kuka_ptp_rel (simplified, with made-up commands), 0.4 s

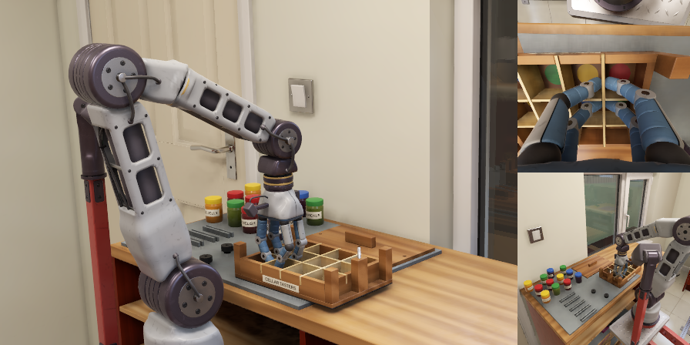R joints 2 -21 141 0 59 -100, 552 -8 50, 0 0 -100, -14 99 0, 1, tips 18 -9 146, 18 9 146, -18 8 147, -18 -9 147. Torso joints 246. Base. Camera -418 -1314 601, 56 80 -22, 81 -58 -5

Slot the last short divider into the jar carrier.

PTP_REL {A1 -0.01, A2 -0.71, A3 -1.14, A4 0.00, A5 1.84, A6 0.01}
GRIP(21.1)
SET_thumb({thumb_x 0.1, thumb_y -12.6, thumb_z 0.8})
SET_index({index_x 0.0, index_y 12.2, index_z 0.2})
SET_middle({middle_x 0.0, middle_y 13.2, middle_z 0.2})
SET_ring({ring_x 0.0, ring_y -13.0, ring_z 0.1})
